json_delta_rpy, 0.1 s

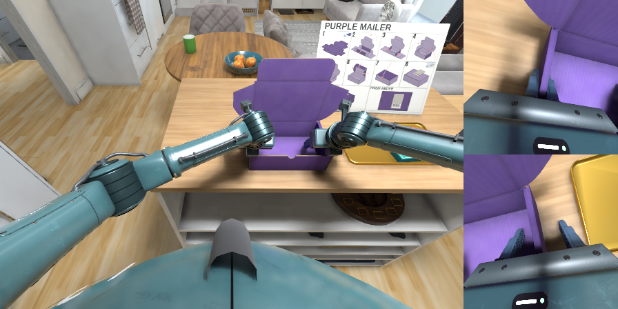R 575 -276 883, 57 -3 -82, -2 -100 2, 70. L 571 -53 881, 54 1 -84, 0 -100 -1, 9. Base. Head 0 49. Camera 105 1 1367, 66 0 -75, 0 -100 0

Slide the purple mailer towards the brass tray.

{"right": {"position": {"x": -9.7, "y": -0.2, "z": 14.7}}, "left": {"grip": 0.06}}
